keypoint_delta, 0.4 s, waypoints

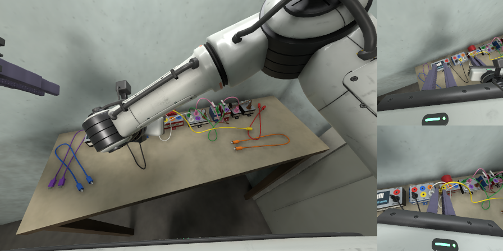R -119 366 333, 7 69 72, 100 0 -10, 11. L -313 176 254, -2 82 57, 100 1 4, 21. Base. Head -2 50. Camera 1338, 0 76 65, 100 0 0

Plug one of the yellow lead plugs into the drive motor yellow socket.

R504521526511501499489501501 L500500500 B500500500
